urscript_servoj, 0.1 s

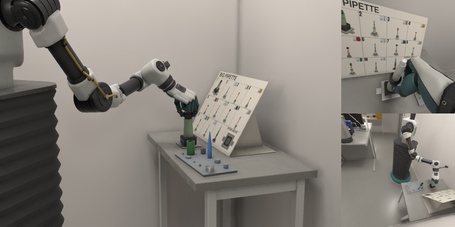R joints 30 7 71 -28 -73 86, 601 -379 131, 37 5 -93, 19 -98 2, 19, tips 14 22 124, 15 69 125, 6 43 67, -9 40 59, -21 40 54. Torso joints 388. Base. Camera -945 -1038 468, 89 42 -20, 43 -90 -1
servoj([0.5227, 0.1205, 1.2393, -0.4845, -1.2718, 1.5055])
rq_move(205)
set_thumb([0.014, 0.022, 0.124])
set_index([0.015, 0.069, 0.125])
set_middle([0.006, 0.043, 0.067])
set_ring([-0.009, 0.040, 0.059])
set_little([-0.021, 0.040, 0.054])
set_torso([0.388])
set_base([0.000, 0.000, 0.0000])

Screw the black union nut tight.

servoj([0.6829, 0.0444, 0.9499, -0.7081, -1.4412, 1.9271])
rq_move(244)
set_thumb([0.016, 0.029, 0.123])
set_index([0.016, 0.064, 0.124])
set_middle([0.007, 0.043, 0.066])
set_ring([-0.010, 0.041, 0.058])
set_little([-0.021, 0.040, 0.053])
set_base([0.000, 0.000, 0.0003])
